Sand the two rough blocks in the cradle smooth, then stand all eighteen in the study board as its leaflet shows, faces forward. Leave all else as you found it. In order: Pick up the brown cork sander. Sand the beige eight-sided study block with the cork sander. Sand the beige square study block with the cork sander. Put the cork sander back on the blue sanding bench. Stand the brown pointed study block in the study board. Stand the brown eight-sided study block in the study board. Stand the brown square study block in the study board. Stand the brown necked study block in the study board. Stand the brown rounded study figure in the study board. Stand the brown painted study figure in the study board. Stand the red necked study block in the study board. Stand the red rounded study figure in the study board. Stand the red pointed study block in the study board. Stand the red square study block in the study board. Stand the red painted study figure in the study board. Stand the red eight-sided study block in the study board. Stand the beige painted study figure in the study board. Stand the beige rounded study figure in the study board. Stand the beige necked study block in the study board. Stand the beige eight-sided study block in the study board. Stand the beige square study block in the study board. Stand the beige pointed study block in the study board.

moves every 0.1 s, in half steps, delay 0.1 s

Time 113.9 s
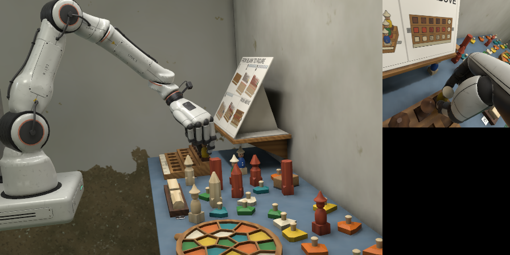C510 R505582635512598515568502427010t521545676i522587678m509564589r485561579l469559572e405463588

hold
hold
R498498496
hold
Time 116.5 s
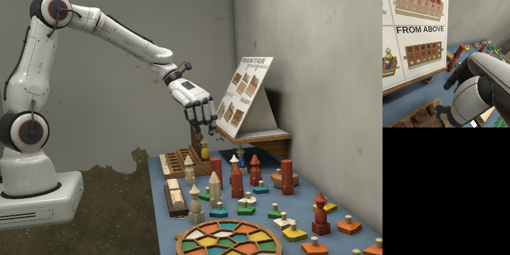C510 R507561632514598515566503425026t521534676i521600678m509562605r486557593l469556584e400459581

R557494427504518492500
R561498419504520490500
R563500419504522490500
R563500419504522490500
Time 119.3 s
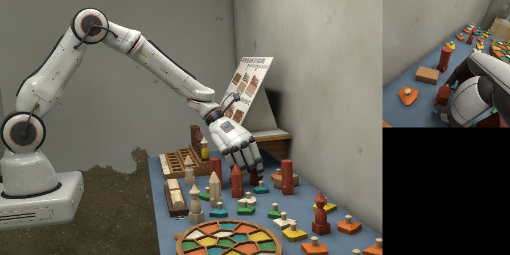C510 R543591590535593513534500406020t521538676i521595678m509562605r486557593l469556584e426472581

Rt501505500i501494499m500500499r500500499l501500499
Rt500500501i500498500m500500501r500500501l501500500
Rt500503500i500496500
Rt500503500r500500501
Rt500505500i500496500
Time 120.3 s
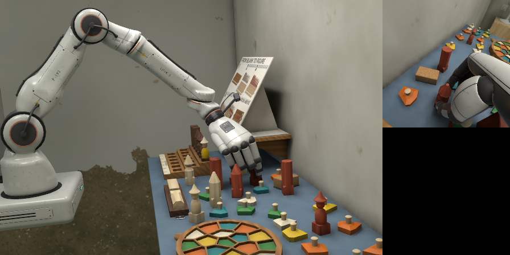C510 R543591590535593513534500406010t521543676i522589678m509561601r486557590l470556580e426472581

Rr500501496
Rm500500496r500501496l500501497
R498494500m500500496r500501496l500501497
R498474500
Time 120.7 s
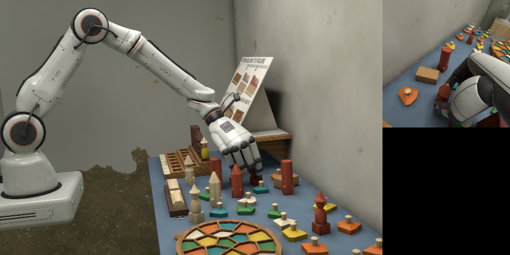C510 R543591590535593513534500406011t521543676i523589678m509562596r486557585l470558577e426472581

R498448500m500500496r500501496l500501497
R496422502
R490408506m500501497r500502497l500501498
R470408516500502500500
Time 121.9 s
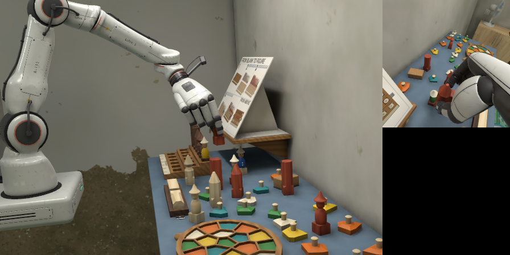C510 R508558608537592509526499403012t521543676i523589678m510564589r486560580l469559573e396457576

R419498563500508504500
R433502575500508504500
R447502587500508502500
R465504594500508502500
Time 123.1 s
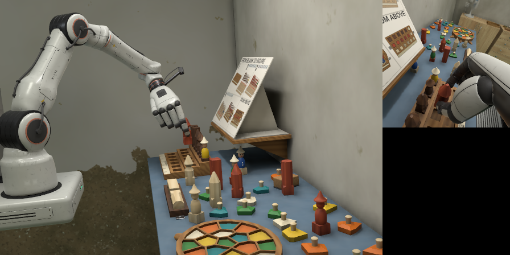C510 R488574659537593501510497401012t521543676i523589678m510564589r486560580l469559573e406474610

R496540502
R498516498
hold
hold
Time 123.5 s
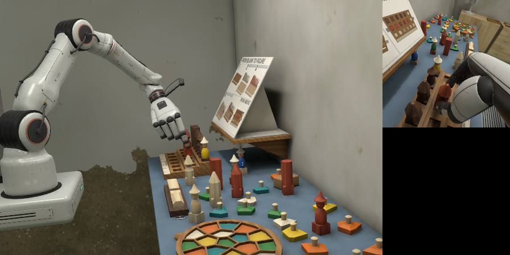C510 R488580659537593502510498401012t521543676i523589678m510564589r486560580l469559573e407476611

R498506500502498500500
R496512500
R496512500502500500500
R498508498
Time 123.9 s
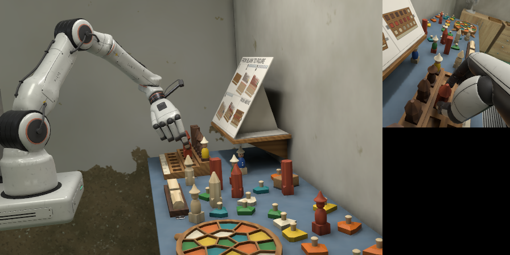C510 R487582660537593503511499401012t521543676i523589678m510564589r486560580l469559573e407476612

R500508496t503519495r500501499
R500510498
R498510498
R498510498
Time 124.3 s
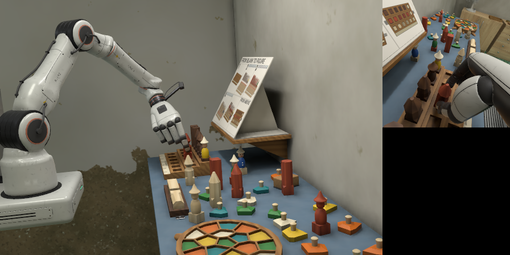C510 R487584660537593503510499401012t522544676i523589678m510564589r486561580l469559573e407477612

R498508498
R498506498
R498502498
hold
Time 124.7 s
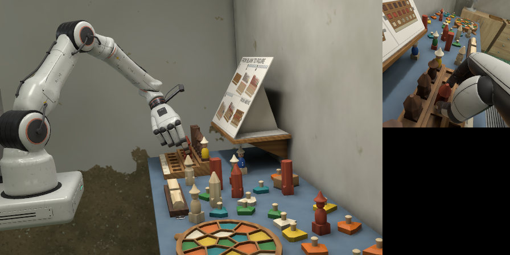C510 R487586660537593503511499401012t522544676i523589678m510564589r486561580l469559573e408477613

hold
R500498498t502514496i501487496
Rt500505499i500496499
Rt500499500i500501500
hold
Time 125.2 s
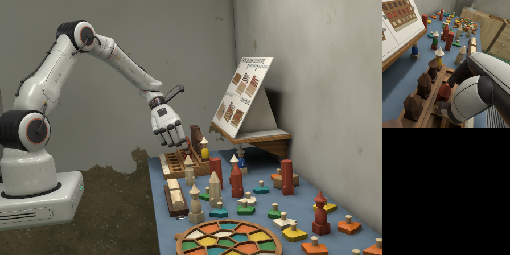C510 R487586660537593503511499401014t522542676i522591678m510564589r486561580l469559573e408477613

Rt500498500i500501500
Rt500498500i500502500
Rt500494500i500506500m500499502r500499502l500499502
Rt500493500i500507500m500501505r500496504l500500504
Rt500495500m499499508r500497508l500499505
Ri499502500m499500508r500499506l502496505
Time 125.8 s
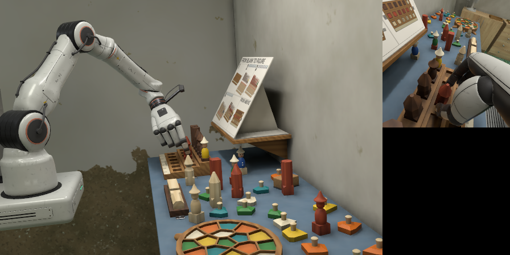C510 R488586660537593503511499401024t522535676i522597678m510564593r486558583l469559575e408477613

R498494498m499500508r500500504l501497506
R498472498m500501505r500500503l500500504
R500446496m500500503r500500503l500501504
R502422492m500500503r500500503l501500503
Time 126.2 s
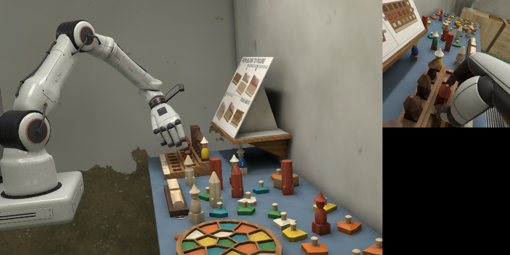C510 R487582660537593503511499401025t522534676i522599678m509564601r486557589l469556582e407475611

R508412480500498500500r500500503
R519420456500494500500m500500502r500500503
R531438430500490500500m500499502
R539460412500488500500
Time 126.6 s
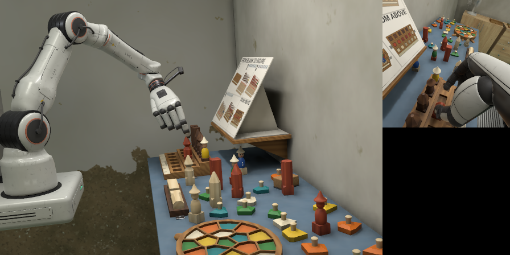C510 R491565653537593505514500401025t522534676i522599678m509563604r486557593l470556584e403467600

R543474403498486498500r500500501
R543486401498486498500m500500501
R543492401500486498500
R545496401500486498500
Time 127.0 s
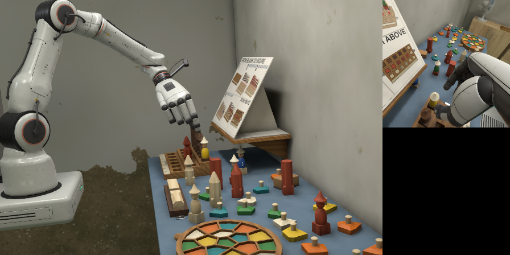C510 R502560630536593510527500404025t522534676i522599678m509562605r486557594l470556584e399460586

R545498399498486500500
R545498399498488500500
R543498399500488498500
R543498399500486498500
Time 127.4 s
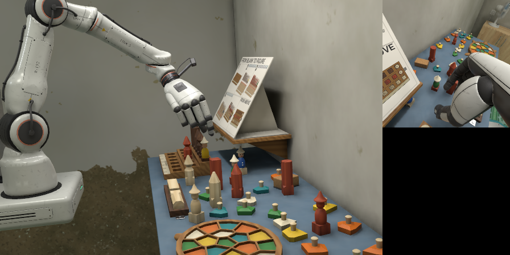C510 R510560612534593513536500407025t522534676i522599678m509562605r486557594l470556584e396457576

R545498399498486498500
R545498401498488496500
R543500401500488496500
R545498401500486498500
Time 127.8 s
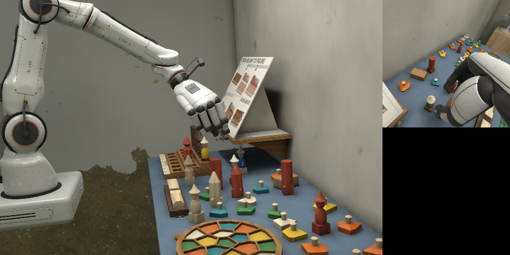C510 R522560588532593518547501412025t522534676i522599678m509562605r486557594l470556584e394456569

R545498399498486498500
R545498401498488498500
R545498401500488498500
R545496401500488496500
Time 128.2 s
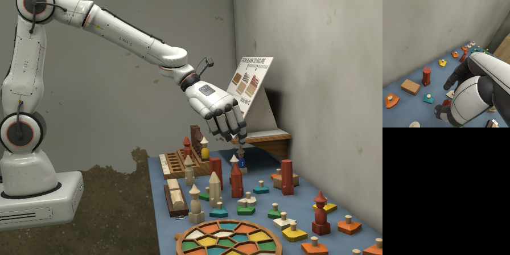C510 R530561569530593521556501417025t522534676i522599678m509562605r486557594l470556584e397456565

R545496401498488496500
R547498401498486498500
R547498399498486498500
R547496399500488496500
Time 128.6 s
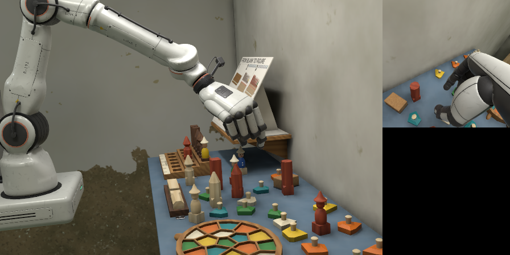C510 R540561548527593525565501424025t522534676i522599678m509562605r486557594l470556584e405459559

R545496403500488496500
R543496403498488498500
R543498403498488498500
R545498401500488498500
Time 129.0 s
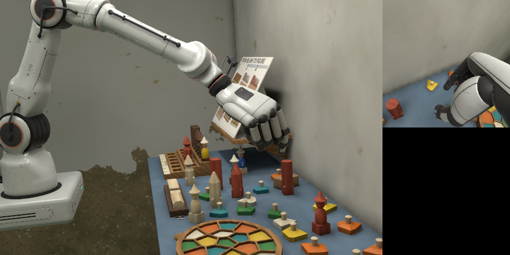C510 R550560528525593527573501432025t522534676i522599678m509562605r486557594l470556584e415463551

R547498401500488498500
R547500401500486496500
R545504403500486496500
R543518407500488496500
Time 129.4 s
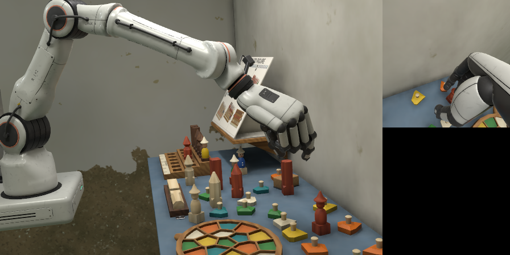C510 R561561504521593531581501441025t522534676i522599678m509562605r486557594l470556584e426473539

R539532418500490496500
R527542446500494498500
R514540472
R504526492498500496500
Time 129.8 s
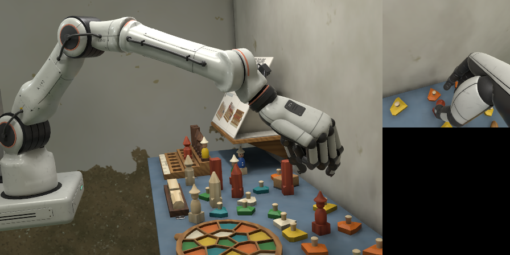C510 R567569491519593532584502446025t522535676i522599678m509562605r486557594l470556584e435484530

R500510500
hold
hold
hold
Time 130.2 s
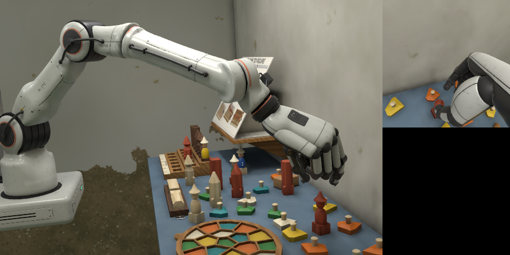C510 R568570491520593532584500446025t522535676i522599678m509562605r486557594l470556584e435484530

hold
hold
R498498504
hold
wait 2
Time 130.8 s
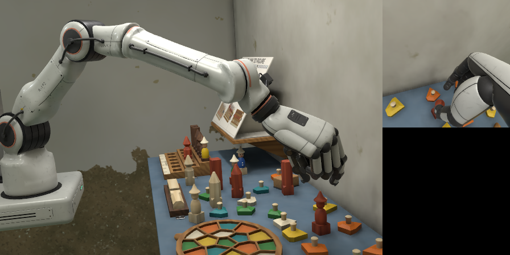C510 R568571491520593531584500446025t522535676i522599678m509562605r486557594l470556584e435484531

R496516502500498500500
R496536502
R496550502
R498550502
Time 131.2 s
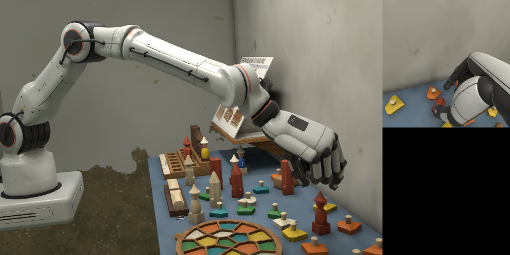C510 R567577492520593532585500447025t522535676i522599678m509562605r486557594l470556584e436486530

R498552502
R498552502
R496546500
R498532500
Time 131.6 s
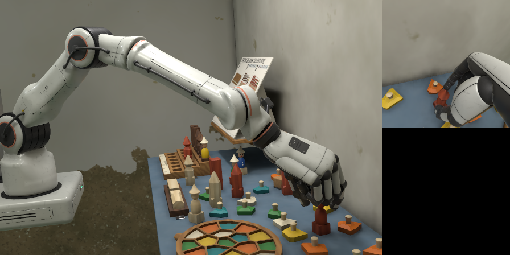C510 R567588492520593532585500447025t522535676i522599678m509562605r486557594l470556584e439490528

R498514500
R498504502
hold
hold
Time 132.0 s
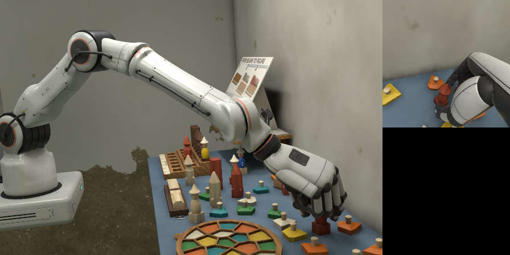C510 R567591492520593532585500447025t522535676i522599678m509562605r486557594l470556584e439491528

Rt500505500i500495500
Rt500511500i500489500
Rt499511500i500488500
Rt499506500i500493500
Rt500502499i500496499m500500499r500500499
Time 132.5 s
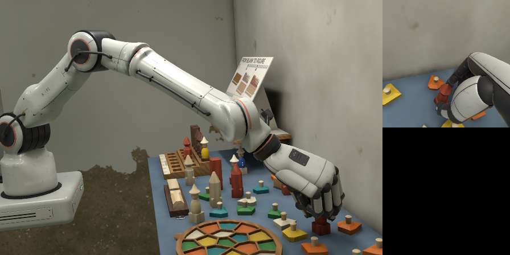C510 R567591492520593532585500447011t521544677i522589679m509562605r486557594l470556584e439491528

Rt501507498i501492497m500500496r500500496l500500497
Rt502512496i502488496m500499495l501500496
Rm500500495r500500496l501501496
Rt502514497i502489497m500500495r500500496l501501496
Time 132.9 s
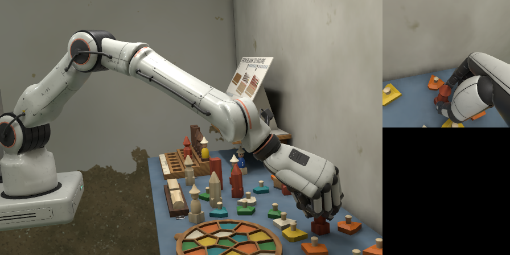C510 R567591492520593532585500447009t522544676i522587677m509562601r486557590l470556581e439491528

Rt501513497m500500496r500500496
Rm500500496r500501496l500501497
Rm500500496r500501496l500501497
hold
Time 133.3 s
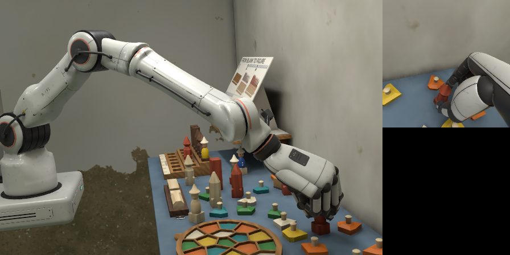C510 R567591492520593532585500447009t521545676i522588678m509562596r486558585l470558577e439491528

R498482502m500500496r499501496l500501497
R496456506m500500496l500501497
R492430518
R486414534502500502500m500501497r500502498l500501498
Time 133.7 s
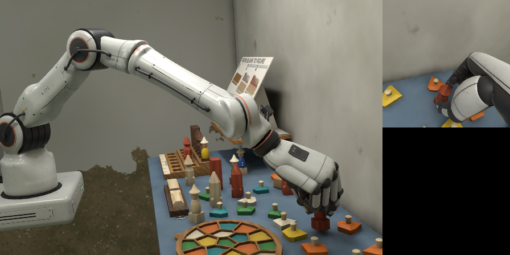C510 R567583493521593532585500447009t521545676i522588678m509562591r486558581l469559573e437487530

R481414554502500504500
R473422572504500506500
R465438586504500506500
R459450592504500506500
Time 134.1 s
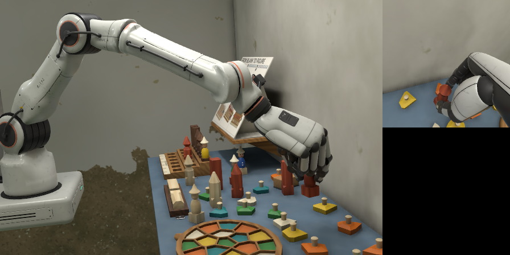C510 R563568505519592534584503446009t521545676i522588678m510563589r486560580l469560572e428475539

R453462595504500506500
R449470597504500508500
R445478599504500508500
R443484595502500508500
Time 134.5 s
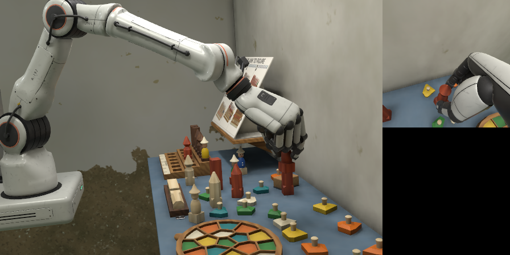C510 R552561526516592535583506445009t521545676i522588678m510563589r486560580l469560572e417465549

R441488593502502508500
R439490595502502508500
R437494595500502508500
R437498595500502508500
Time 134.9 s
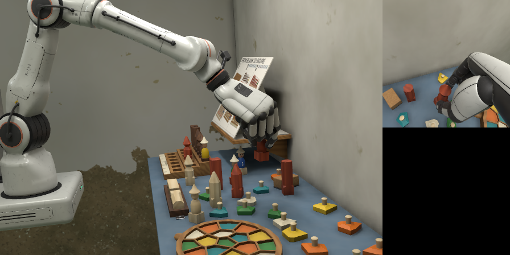C510 R538558548513593535581510442009t521545676i522588678m510563589r486560580l469560572e404458557

R437498595500504508500
R437500595500504508500
R437500595498504506500t502512497m500501500r499501499
R437500595498504506500
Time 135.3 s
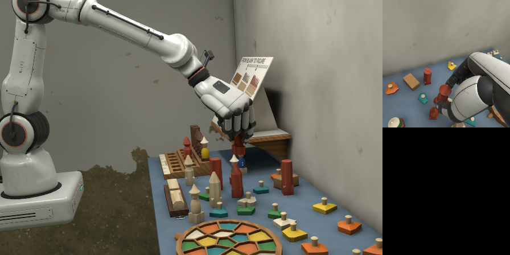C510 R525558568512594533578512439009t521545676i522588678m510564589r486560580l469560572e392455562

R439500595498504504500
R441500599498504504500
R445500599498506504500
R447502599496506502500
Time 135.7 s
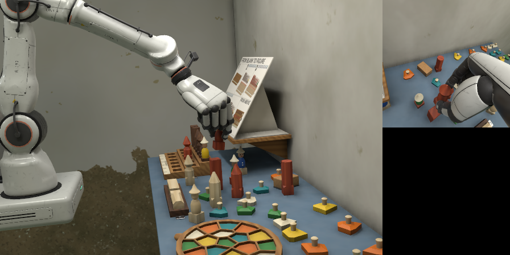C510 R514558587512594531575511435010t522545676i522588678m510564589r485561579l469560572e384454564

R449502603496506500500
R453500605498504498500
R457502605498504498500
R459504604498504496500
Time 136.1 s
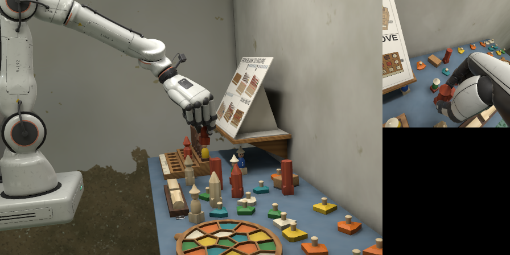C510 R504558609516595527572507431010t522545676i522588678m510564589r485561579l469560572e383454566

R461508604500504494500
R463514604502504494500
R463526600502502494500
R461540594502502492500
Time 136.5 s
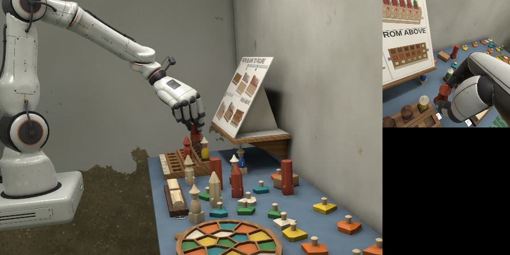C510 R496560631523594524569502428010t522545676i522588678m510564589r485561579l469560572e387455574

R467558574504502492500
R477574546
R486572522504498498500
R494554506
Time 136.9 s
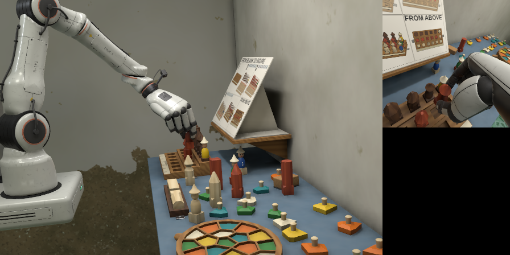C510 R490574646528593525568499427010t522545676i522588678m510564589r485561579l469560572e393458584

R498530498
hold
Rt503512497
R498498498
